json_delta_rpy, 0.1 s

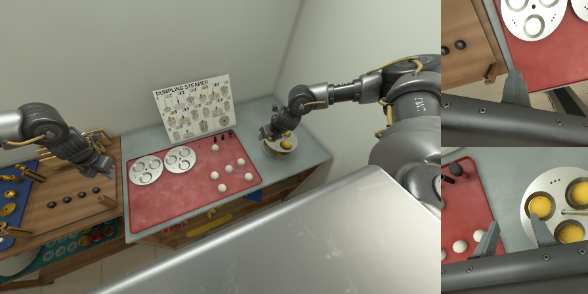R 489 -416 151, 37 -6 -93, -10 -99 2, 52. L 521 267 187, 0 0 -100, -50 -87 0, 0. Base. Head -22 54. Camera 119 -27 746, 54 -22 -81, -37 -93 0

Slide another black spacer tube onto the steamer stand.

{"right": {"position": {"x": 13.5, "y": 18.3, "z": -4.5}, "rotation": {"roll": -0.4, "pitch": -2.2, "yaw": -1.1}}}
